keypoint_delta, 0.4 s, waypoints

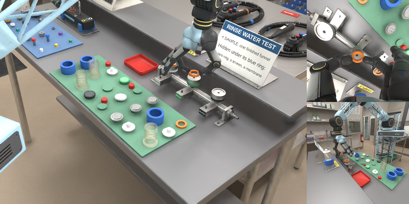R 166 664 1053, -4 100 1, -98 -4 21, 26, tips 0 -26 158, 30 100 174, 0 23 160, -30 109 169. Camera 1626, 2 60 80, 100 -4 0

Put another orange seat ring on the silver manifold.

R500506500487499503515500497t500503498i500500500m500496498r500501499
